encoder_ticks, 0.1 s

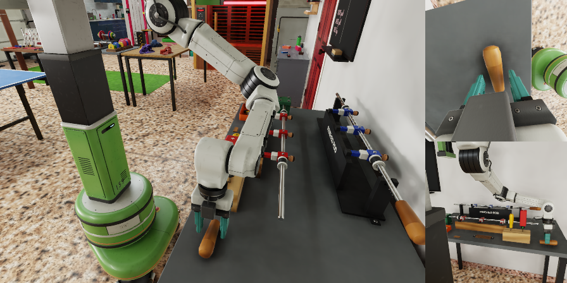R joints 2 60 100 88 -60 -77 -5, 583 -381 858, 0 -6 -100, -100 1 0, 54. Torso joints 543. Base. Camera 693 -782 1366, -23 83 -50, 96 26 0
2076,2731,3182,3050,1369,1169,1990,54,543,0,0,2048

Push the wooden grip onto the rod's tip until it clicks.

2080,2719,3192,3028,1378,1189,1998,54,544,0,0,2048
